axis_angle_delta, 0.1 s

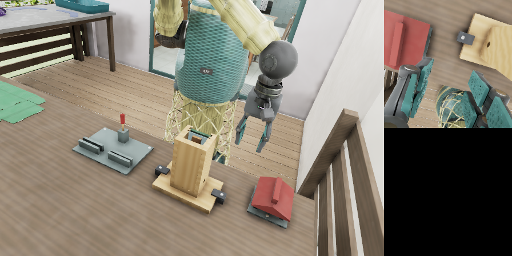R 717 198 1022, 0 -1 -100, -24 -97 1, 50. Camera 1294 89 1413, -82 -9 -56, -19 97 12

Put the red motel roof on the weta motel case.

position: 1.1 4.2 -3.0; rotation: 0.85 -0.45 -0.28 0.5
